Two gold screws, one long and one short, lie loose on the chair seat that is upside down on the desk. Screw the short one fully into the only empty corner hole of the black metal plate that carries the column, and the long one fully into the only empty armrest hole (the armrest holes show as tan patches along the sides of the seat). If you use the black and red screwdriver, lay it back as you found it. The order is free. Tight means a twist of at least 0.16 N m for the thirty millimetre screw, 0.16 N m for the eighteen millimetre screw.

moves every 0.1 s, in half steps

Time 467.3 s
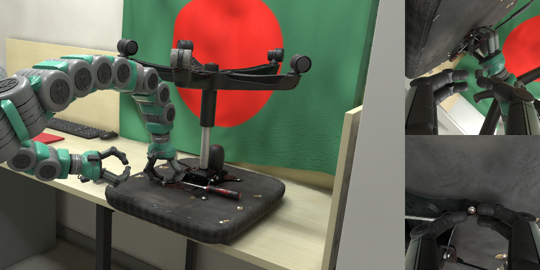C515 R480633590511599509403509522015t500484629i512516630m488514630e444538533 L454612563589513544473437573012t500515629i512486630m488486630e377547509

R494500499486374489500t500502500i500499500m500499500
R494500497486374489500t500505500i500495500m500495500
R494500499486376489500t500505500
R498502498489412492500t500504500i500495500m500495500
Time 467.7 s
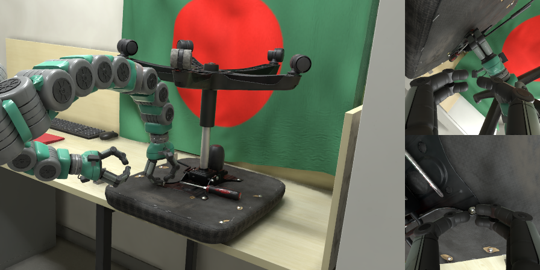C515 R479633589511599509416514447007t500487630i512512631m488511630e444538532 L454612563589513544473437573012t500515629i512486630m488486630e377547509

Rt500498500i500495500m500495500
R500500500504526503500i500499500m500495500
R504500503511582508500t500500499m500498500
R506500503514616511500t500504498i500498499m500499499
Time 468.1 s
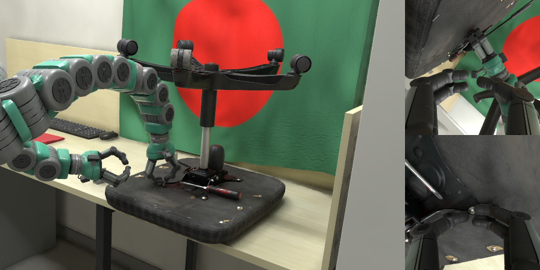C515 R479633589511599509412514454005t500486629i512510631m488506630e444538532 L454612563589513544473437573012t500515629i512486630m488486630e377547509

R506500503514626511500
R506500501514626511500t500504499i500497499
R506500501514624511500
R506500499514626511500
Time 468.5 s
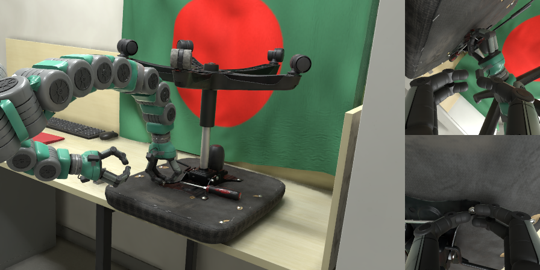C515 R480633589511599509414505550003t500489629i512510631m488506630e444538532 L454612563589513544473437573012t500515629i512486630m488486630e377547509

R504500499514626511500
R505500497514626511500
R503502496514626511500
R502502498514626511500
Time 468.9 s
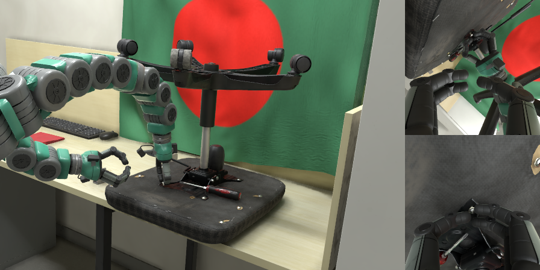C515 R481633588511599509485493599003t500489628i512511631m488506630e444538532 L454612563589513544473437573012t500515629i512486630m488486630e377547509

R500502498514626511500
R500500498516626511500
R500502498516626511500
R498502498514624511500
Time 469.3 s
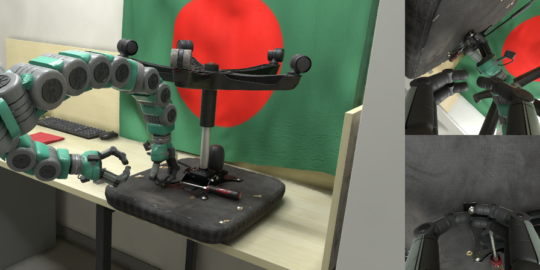C515 R481633587511599509559487580003t500489628i512510632m488506630e444537532 L454612563589513544473437573012t500515629i512486630m488486630e377547509

R498502500514622511500i500495496m500499500
R498502500515620509500
R498500502513620509500t500504499m500499499
R498500502512622511500t500503500i500496497
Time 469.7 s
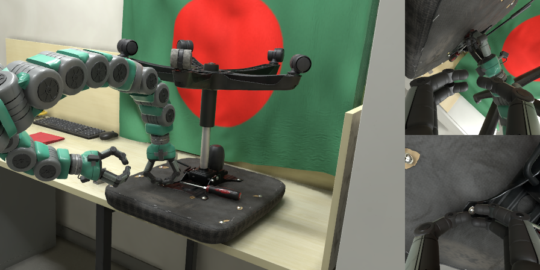C515 R479633587511599508599490497002t500489628i512510632m488505629e442537532 L454612563589513544473437573012t500515629i512486630m488486630e377547509

R497500504514622511500
R497502504515620509500
R497502504515620509500
R499500504514620511500
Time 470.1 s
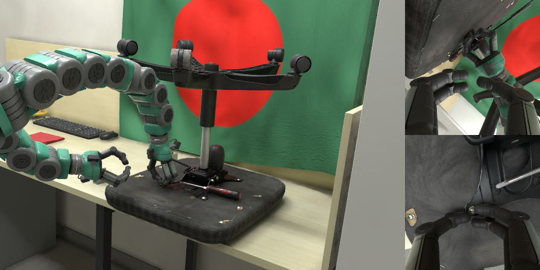C515 R478633587511599509563500423002t500489629i512511632m488505629e441537532 L454612563589513544473437573012t500515629i512486630m488486630e377547509

R499500506514624511500
R499502504511608508500t500501499i500498498
R502502502505562505500t500500499i500499500
R502502498500502500500t500499500i500501500m500501500
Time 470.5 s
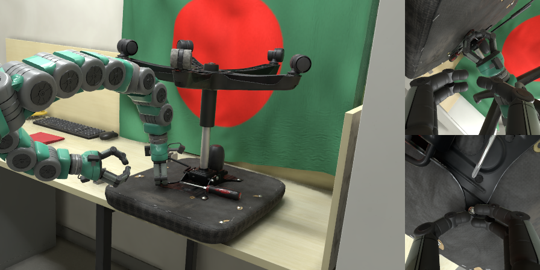C515 R478633588511599509509508401002t500488629i512510632m488505629e440538533 L454612563589513544473437573012t500515629i512486630m488486630e377547509

R503500496493438495500t500499500i500502501m500502500
R505500495490394490500t500498500i500503500m500503500
R505500495488380489500t500497500i500504500m500503500
R505500497486378489500t500495500i500505500m500504500
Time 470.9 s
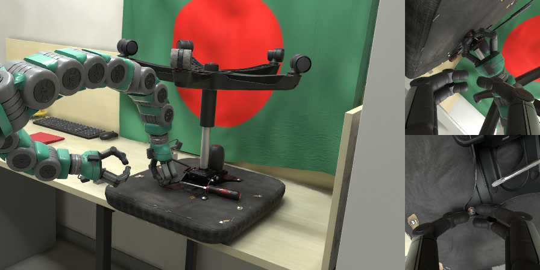C515 R479633587511599509564500423007t500486629i512513632m488507629e441537532 L454612563589513544473437573012t500515629i512486630m488486630e377547509

R505502497486380489500t500497500m500506501
R506500499486380489500t500499500i500501499m500506501
R506500499488380489500
R506500501488382489500t500501501m500503501
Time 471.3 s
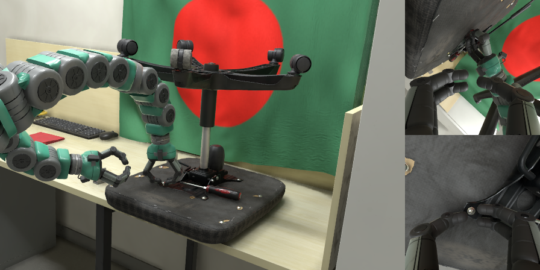C515 R480633587511599509599488508014t500484629i512516631m488514630e442537532 L454612563589513544473437573012t500515629i512486630m488486630e377547509

R506500503486380489500
R506500503486380489500
R503500505486378489500
R503498507486376489500
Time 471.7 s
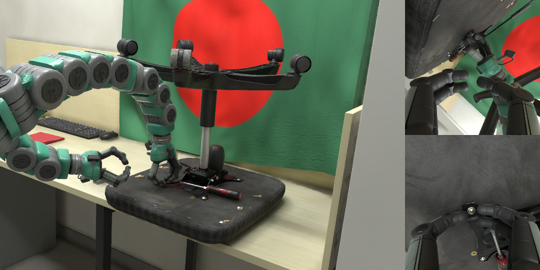C515 R481633587511599509557486581014t500484630i512515631m488515630e443537532 L454612563589513544473437573012t500515629i512486630m488486630e377547509

R503498507486374489500
R501498506486376489500
R499498506486374489500
R499498506486374489500
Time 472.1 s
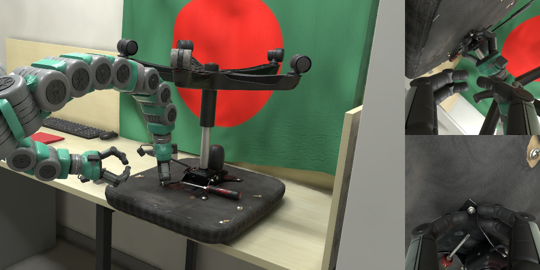C515 R481633589511599509472495596014t500484630i512515631m488515630e444538533 L454612563589513544473437573012t500515629i512486630m488486630e377547509

R497498506486374489500
R495500503486374489500
R493502503486374489500
R494500501486374489500
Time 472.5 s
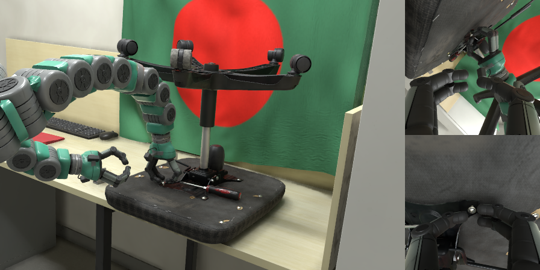C515 R480633590511599509408507539014t500484630i512515631m488515630e444538533 L454612563589513544473437573012t500515629i512486630m488486630e377547509

R494500501486374489500
R494500499486374489500
R494502497486374489500
R493502497486380489500
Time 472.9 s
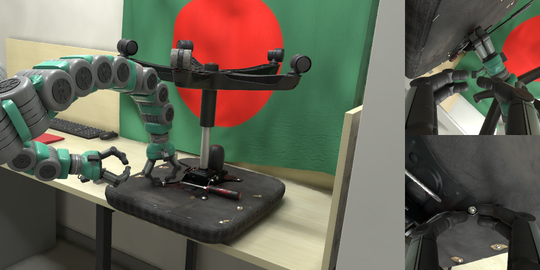C515 R479633590511599509408514463014t500484630i512515631m488515630e444538532 L454612563589513544473437573012t500515629i512486630m488486630e377547509

R496500497491418492500
R498500500
R502500500500494500500
hold
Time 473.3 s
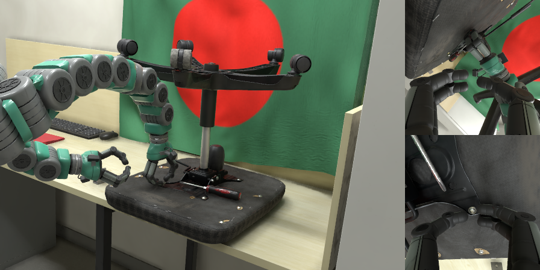C515 R478633589511599509428514432014t500484630i512515631m488515630e443538532 L454612563589513544473437573012t500515629i512486630m488486630e377547509

R500500500t500502500i500497500m500498501
R500502498t500505500i500494500m500496501
R500504498500508502500m500495500
R504502501503546505500t500504500i500494500m500494500
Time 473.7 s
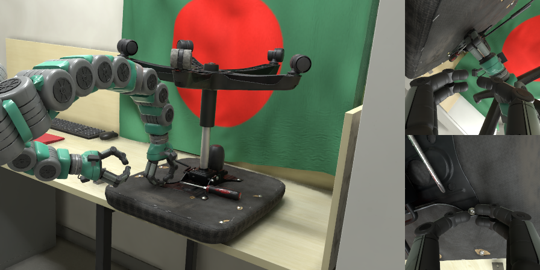C515 R479634589511599509425514436006t500488630i512511631m488511631e444539532 L454612563589513544473437573012t500515629i512486630m488486630e377547509

R506500503509592508500t500498500i500497500m500494500
R506500503512618511500i500500499m500495500
R506500503514626511500t500501499i500498499m500499499
R508500502514626511500t500504498i500496498m500499498
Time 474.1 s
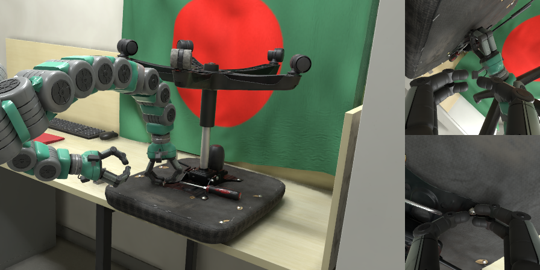C515 R480633589510599509401509512004t500488630i512510631m488506630e444539532 L454612563589513544473437573012t500515629i512486630m488486630e377547509

R506500501514626511500
R506500499513626509500t500503498
R507500497513628509500
R507500495514626511500t500503498
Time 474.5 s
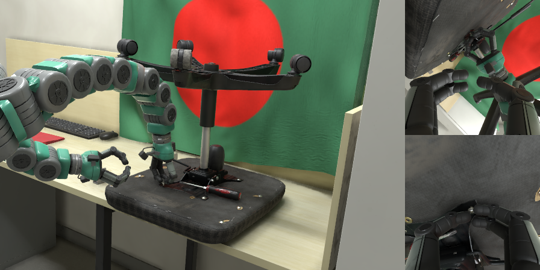C515 R481633589511599508447499585002t500489629i512509630m488506629e444539533 L454612563589513544473437573012t500515629i512486630m488486630e377547509

R505500495514626511500
R503502494514626511500
R501502494513626509500
R501502494514626511500
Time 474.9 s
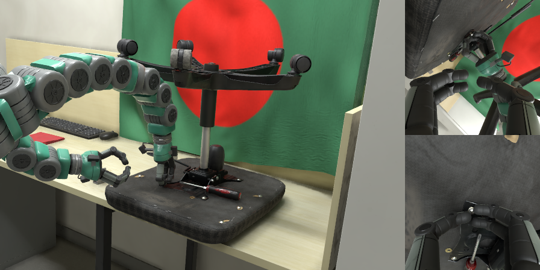C515 R481633588511599508522490597002t500489629i512510631m488506629e444538533 L454612563589513544473437573012t500515629i512486630m488486630e377547509

R499502496514626511500
R499502496515624509500
R496502497513622509500
R496502497513620509500
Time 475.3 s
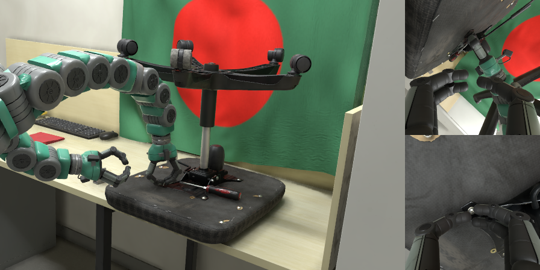C515 R480634587511599508593487534001t500489628i512510631m488506629e443537532 L454612563589513544473437573012t500515629i512486630m488486630e377547509

R496502499512620511500
R496502501512620511500
R495502503515620509500
R495500503515620509500
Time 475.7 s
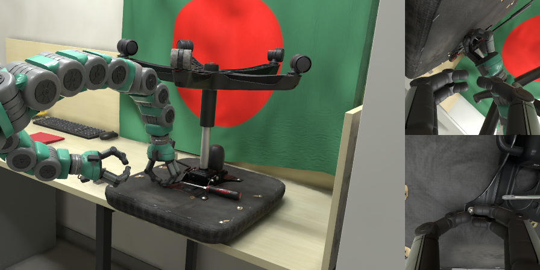C515 R479634586511599508588495452002t500489629i512509631m488506629e442537532 L454612563589513544473437573012t500515629i512486630m488486630e377547509

R497500506513620509500
R499500506512622511500
R498500508515624509500
R501500506511600508500t500501499i500498499
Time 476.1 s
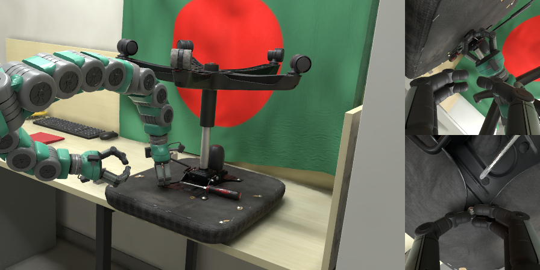C515 R478634587511599508521506402002t500489629i512509631m488506629e440538533 L454612563589513544473437573012t500515629i512486630m488486630e377547509

R501500504506552503500t500500499i500500501
R504500501498488498500t500499500i500501501m500501500
R505500497493426495500t500498500i500502501m500502500
R505500495489390492500t500497500i500503500m500503500
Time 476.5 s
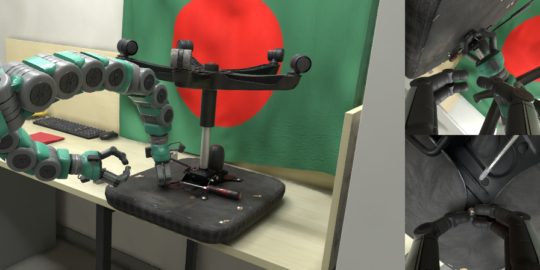C515 R479634587511599508540503408005t500487629i512511631m488507629e440539533 L454612563589513544473437573012t500515629i512486630m488486630e377547509

R505500495488378489500t500497500i500503500m500504500
R505500497486378489500t500496500i500504500m500504500
R506500499486380489500t500498500m500505501
R506500499487380491500m500505501
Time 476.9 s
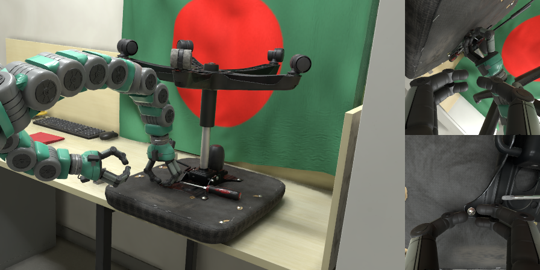C515 R479634587511599508595492470012t500484629i512515631m488512630e442538532 L454612563589513544473437573012t500515629i512486630m488486630e377547509

R506498499487380491500
R506500501487380491500
R506500503488380489500
R505500505486378489500
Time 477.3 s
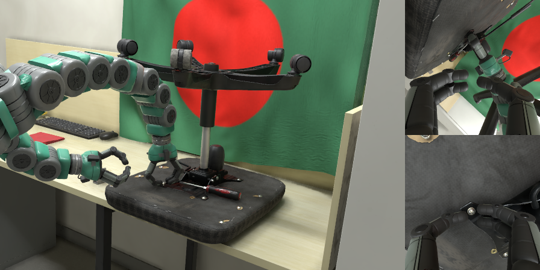C515 R481634587511599508584486552014t500484629i512515631m488515630e443538532 L454612563589513544473437573012t500515629i512486630m488486630e377547509

R505498505486376489500
R503498505485376491500
R501498504485374491500
R501498506488374489500
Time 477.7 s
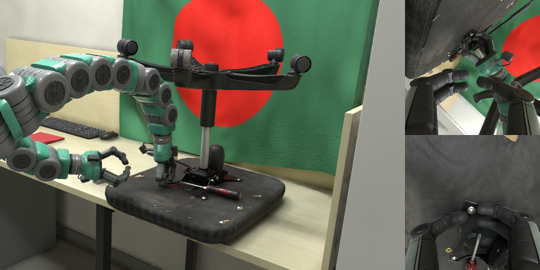C515 R481634588511599508512491599014t500484629i512515631m488515630e444538533 L454612563589513544473437573012t500515629i512486630m488486630e377547509

R499500506488374489500
R497500506486374489500
R495500505486374489500
R495500503485376491500
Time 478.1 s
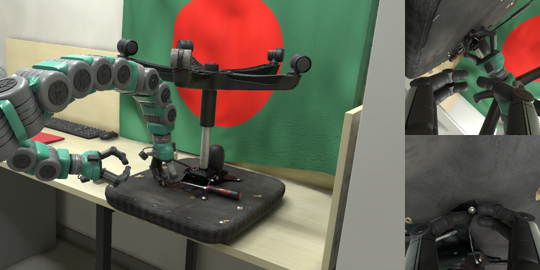C515 R481633589511599508430502572014t500484629i512515631m488515630e444539533 L454612563589513544473437573012t500515629i512486630m488486630e377547509

R493500503485374491500
R494502501486374489500
R494500501488374489500
R494500499486374489500t500504500i500496499m500497500
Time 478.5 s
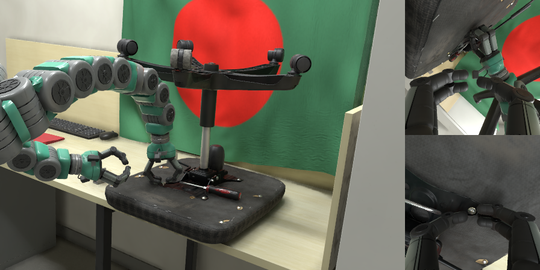C515 R479633590511599509401512491014t500484629i512515631m488515630e444539533 L454612563589513544473437573012t500515629i512486630m488486630e377547509

R494500497486374489500t500506500i500494499m500496500
R494502497487386491500m500496500
R498502498493430495500t500499500i500495500m500495500
R500502500498484500500i500501500m500496500
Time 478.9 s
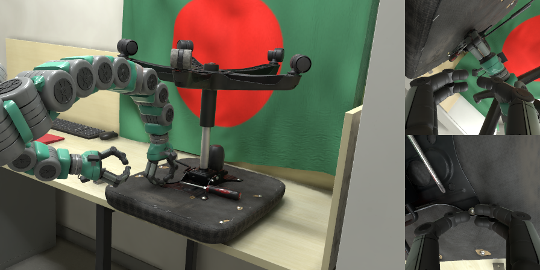C515 R479634589511599508427514433006t500487630i512510630m488510630e444539532 L454612563589513544473437573012t500515629i512486630m488486630e377547509

R502500502505550505500i500501500m500495500
R504500503511600508500m500495500
R506500503514622511500t500502499i500498500m500500499
R506500501514626511500t500505498i500496499m500500499
